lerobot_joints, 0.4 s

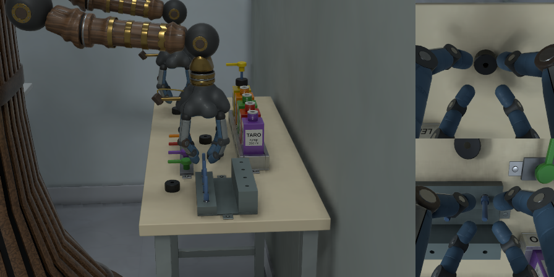R joints 63 -8 -55 89 -6 -85 -53, 501 -250 84, 0 0 -100, 71 71 0, 38, tips 0 -29 178, 29 0 178, 0 28 178, -29 0 179. L joints -52 -19 50 92 15 -80 -44, 431 359 61, 0 0 -100, -71 71 0, 49, tips 0 35 178, 35 1 179, 0 -34 179, -34 0 178. Torso joints 713. Base. Camera 458 -1734 656, 3 94 -34, 100 -4 -1
{"right_j1.pos": 63.5, "right_j2.pos": -7.6, "right_j3.pos": -54.8, "right_j4.pos": 89.5, "right_j5.pos": -6.4, "right_j6.pos": -85.1, "right_j7.pos": -53.2, "right_grip.pos": 19, "right_thumb_x.pos": 0.0, "right_thumb_y.pos": -29.0, "right_thumb_z.pos": 178.5, "right_index_x.pos": 28.8, "right_index_y.pos": -0.4, "right_index_z.pos": 178.5, "right_middle_x.pos": -0.1, "right_middle_y.pos": 28.4, "right_middle_z.pos": 178.4, "right_ring_x.pos": -28.9, "right_ring_y.pos": -0.4, "right_ring_z.pos": 178.6, "left_j1.pos": -52.1, "left_j2.pos": -19.1, "left_j3.pos": 49.7, "left_j4.pos": 91.8, "left_j5.pos": 14.6, "left_j6.pos": -79.6, "left_j7.pos": -43.8, "left_grip.pos": 25, "left_thumb_x.pos": 0.0, "left_thumb_y.pos": 34.5, "left_thumb_z.pos": 178.3, "left_index_x.pos": 34.7, "left_index_y.pos": 0.5, "left_index_z.pos": 178.6, "left_middle_x.pos": -0.4, "left_middle_y.pos": -33.9, "left_middle_z.pos": 178.7, "left_ring_x.pos": -34.3, "left_ring_y.pos": 0.5, "left_ring_z.pos": 178.3, "t1.pos": 712.9, "forward.pos": 0.0, "left.pos": 0.0, "turn_left.pos": 0.0}

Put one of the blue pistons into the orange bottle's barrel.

{"right_j1.pos": 63.4, "right_j2.pos": -7.6, "right_j3.pos": -54.8, "right_j4.pos": 89.3, "right_j5.pos": -6.5, "right_j6.pos": -84.8, "right_j7.pos": -53.2, "right_grip.pos": 15, "right_thumb_x.pos": 0.0, "right_thumb_y.pos": -25.0, "right_thumb_z.pos": 178.5, "right_index_x.pos": 24.8, "right_index_y.pos": -0.3, "right_index_z.pos": 178.5, "right_middle_x.pos": -0.1, "right_middle_y.pos": 24.4, "right_middle_z.pos": 178.4, "right_ring_x.pos": -24.9, "right_ring_y.pos": -0.4, "right_ring_z.pos": 178.6, "left_j1.pos": -52.1, "left_j2.pos": -19.1, "left_j3.pos": 49.7, "left_j4.pos": 91.8, "left_j5.pos": 14.6, "left_j6.pos": -79.6, "left_j7.pos": -43.8, "left_grip.pos": 25, "left_thumb_x.pos": 0.0, "left_thumb_y.pos": 33.8, "left_thumb_z.pos": 178.4, "left_index_x.pos": 34.8, "left_index_y.pos": 0.5, "left_index_z.pos": 178.2, "left_middle_x.pos": -0.4, "left_middle_y.pos": -33.5, "left_middle_z.pos": 178.2, "left_ring_x.pos": -33.8, "left_ring_y.pos": 0.5, "left_ring_z.pos": 178.4, "t1.pos": 712.9, "forward.pos": 0.0, "left.pos": 0.0, "turn_left.pos": 0.0}
